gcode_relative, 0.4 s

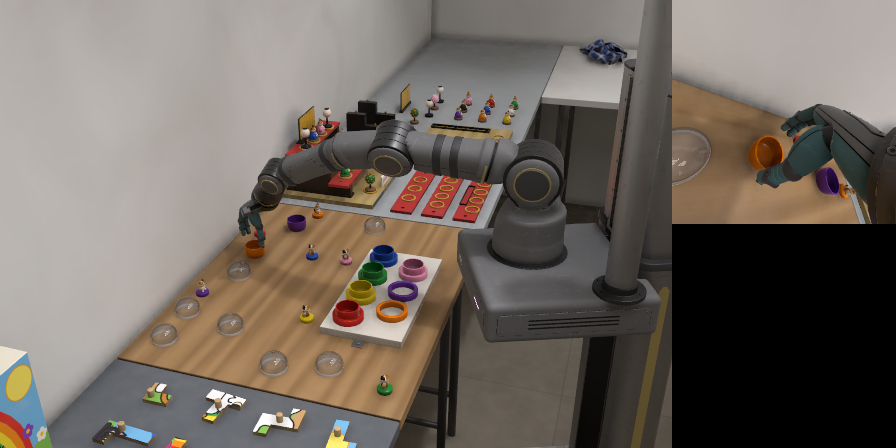R 609 -340 49, 0 0 -100, 55 -84 0, 64, tips 13 1 105, 17 78 106, 4 78 106. Base. Camera 455 1305 936, -2 -89 -46, -100 4 -3

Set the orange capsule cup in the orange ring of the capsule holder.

G91 G1 X-0.1 Y0.1 Z-14.1 A0.0 B0.0 C0.0 S48.0
M100 (thumb) 0.1 5.7 0.1
M100 (index) 0.5 -5.4 0.0
M100 (middle) 0.0 -4.2 -0.9
